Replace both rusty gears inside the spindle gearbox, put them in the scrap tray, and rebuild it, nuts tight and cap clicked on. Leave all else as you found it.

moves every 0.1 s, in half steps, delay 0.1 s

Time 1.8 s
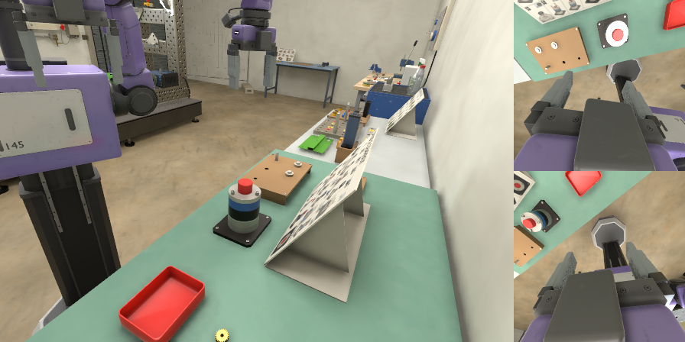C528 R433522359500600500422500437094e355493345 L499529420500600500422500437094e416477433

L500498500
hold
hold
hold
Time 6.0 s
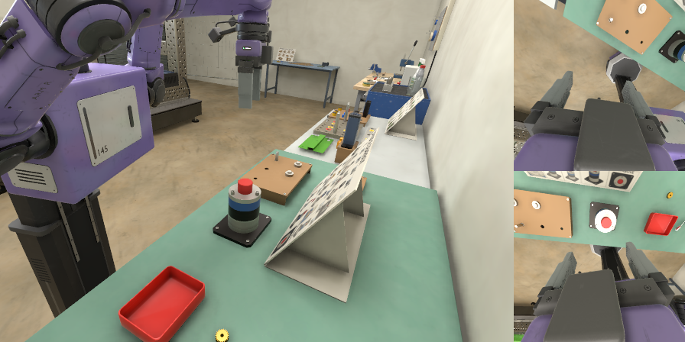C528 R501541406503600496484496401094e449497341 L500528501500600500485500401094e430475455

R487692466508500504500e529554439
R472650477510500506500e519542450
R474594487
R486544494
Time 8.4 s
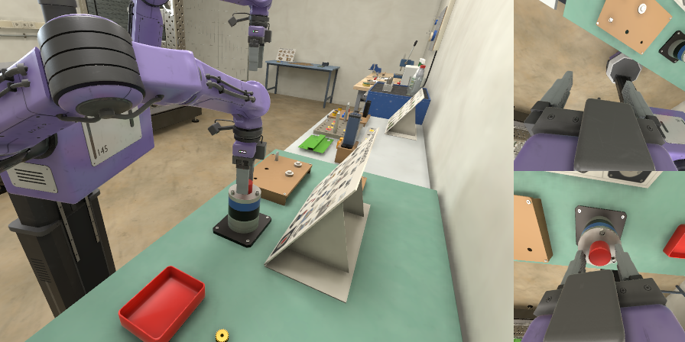C528 R499589398500600500485500401056e457512329 L500528501500600500485500401094e430475455

R500500500500500500460
R500500500500500500490
R500498500500500500490
R500488500500500500490
R500476500
R500464500
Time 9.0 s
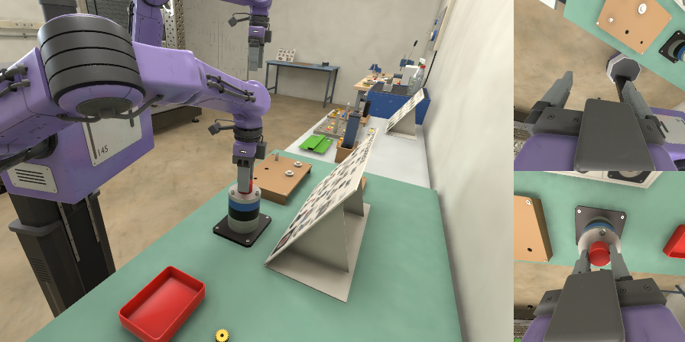C528 R499588398500600500485500401038e457512329 L500528501500600500485500401094e430475455

R500464500
R500474500
hold
hold
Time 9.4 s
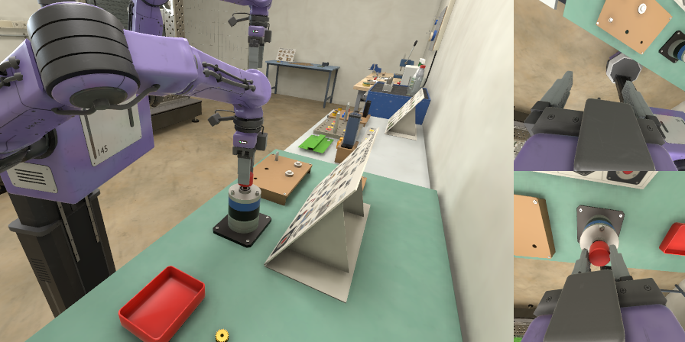C528 R499583398500600500485500401038e456509329 L500528501500600500485500401094e430475455

hold
hold
R474498493500496500500
R446496487502490500500
R414496480502484500500
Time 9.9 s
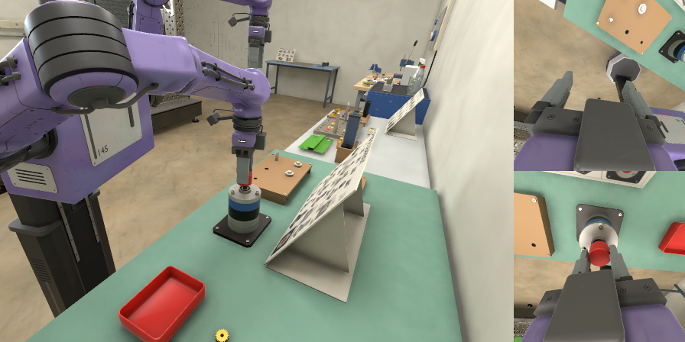C528 R497582398500600500486500401038e455509328 L500528501500600500485500401094e430475455

R396504476500482502500
R395530474500482502500
R404560478500482502500
R416586480500484502500
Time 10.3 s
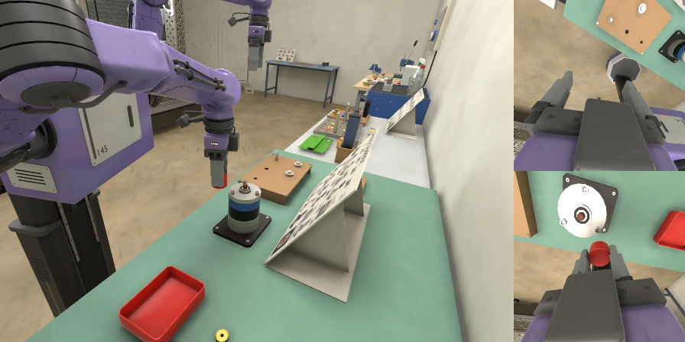C528 R481585394501600500496501400038e451507319 L500528501500600500485500401094e430475455

R426598483500486502500e508524486
R438604485500490502500
R450606489500492502500
R468600493500494500500
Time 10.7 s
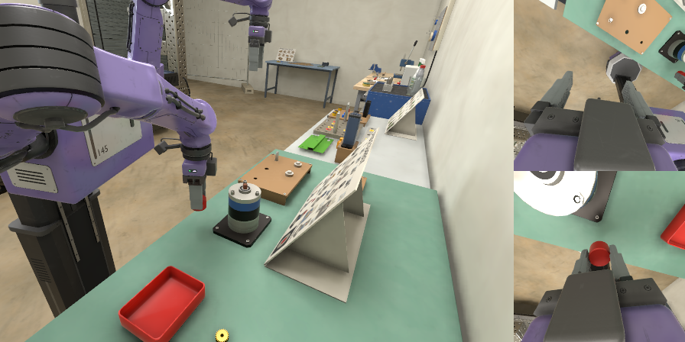C528 R470599391500600500503500400038e452511316 L500528501500600500485500401094e430475455

R484590498
R494568500
R498548500
R500526500
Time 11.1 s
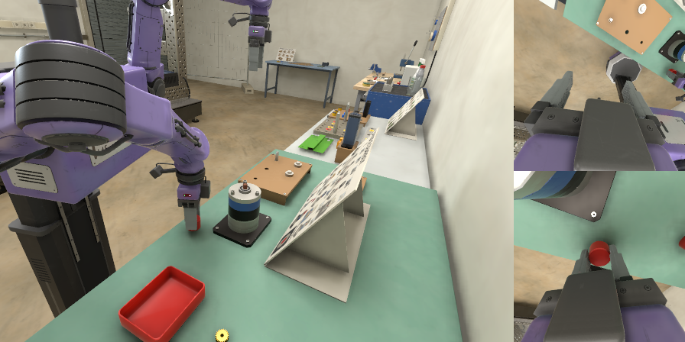C528 R466616390500600500506500400038e456517318 L500528501500600500485500401094e430475455

hold
hold
hold
hold
R500500500500500500516
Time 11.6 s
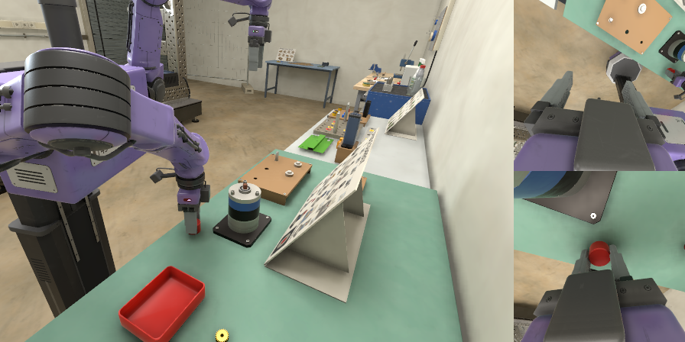C528 R466618390500600500506500400038e457519319 L500528501500600500485500401094e430475455

hold
hold
hold
R500484500
R500456500
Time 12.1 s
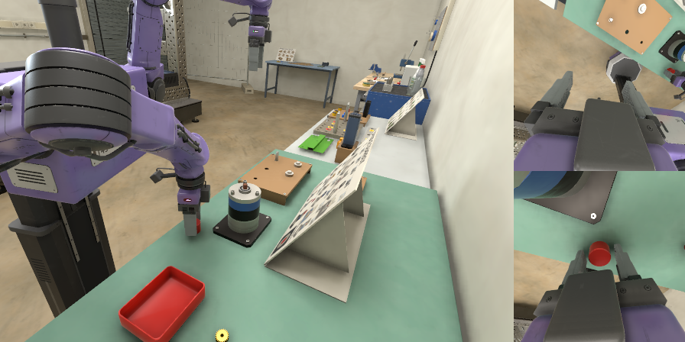C528 R466618390500600500506500400054e457519319 L500528501500600500485500401094e430475455

R508422500500516500500
R516396500500542500500
R530382503500574500462
R540376503500600502500
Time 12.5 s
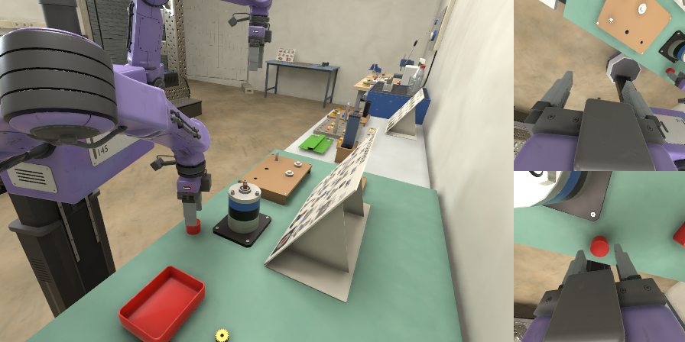C528 R467608390500600500497500400054e454514317 L500528501500600500485500401094e430475455

R548382505500620502500
R550394505500630502500
R552422505500632500500
R552452505500632500500
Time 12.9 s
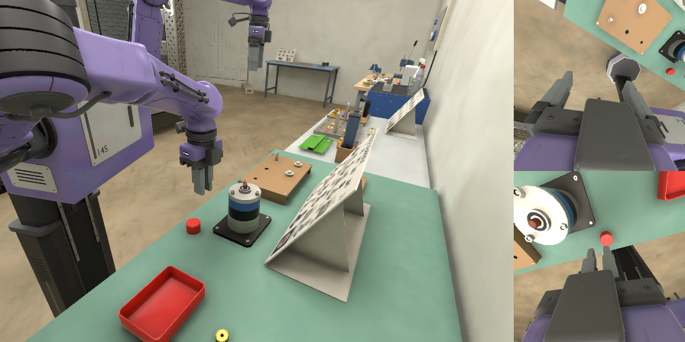C528 R474587391500600501438500422016e449507315 L500528501500600500485500401094e430475455

R552478505500632502500e504488524
R552492505500632502500e507494526
R552498503498632500500
R552500503498632500500
